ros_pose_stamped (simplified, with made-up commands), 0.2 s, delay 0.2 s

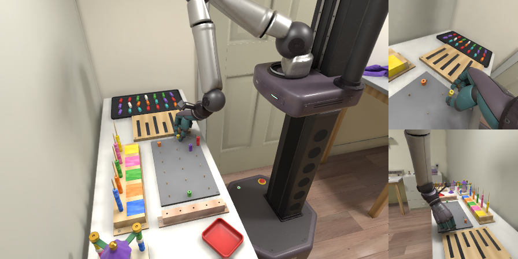R 451 -66 16, 33 7 -94, 21 -98 0, 12, tips 15 28 125, 15 66 126, 6 44 74, -10 40 66, -21 39 59. Base. Camera 614 699 611, -23 -78 -59, -96 29 -1
pose: {position: {x: 0.4514, y: -0.0657, z: 0.0158}, orientation: {x: -0.980, y: -0.102, z: -0.172, w: 0.017}}
gripper: {position: 0.0120}
thumb: {thumb_x: 0.0151, thumb_y: 0.0277, thumb_z: 0.1249}
index: {index_x: 0.0151, index_y: 0.0659, index_z: 0.1258}
middle: {middle_x: 0.0062, middle_y: 0.0436, middle_z: 0.0742}
ring: {ring_x: -0.0096, ring_y: 0.0399, ring_z: 0.0658}
little: {little_x: -0.0212, little_y: 0.0394, little_z: 0.0595}
base: {forward: 0.0000, left: 0.0000, turn_left: 0.000}

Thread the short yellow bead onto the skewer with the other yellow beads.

pose: {position: {x: 0.4514, y: -0.0654, z: 0.0143}, orientation: {x: -0.980, y: -0.102, z: -0.172, w: 0.017}}
gripper: {position: 0.0030}
thumb: {thumb_x: 0.0152, thumb_y: 0.0340, thumb_z: 0.1248}
index: {index_x: 0.0161, index_y: 0.0589, index_z: 0.1258}
middle: {middle_x: 0.0061, middle_y: 0.0438, middle_z: 0.0737}
little: {little_x: -0.0210, little_y: 0.0394, little_z: 0.0591}
base: {forward: -0.0001, left: 0.0000, turn_left: 0.000}
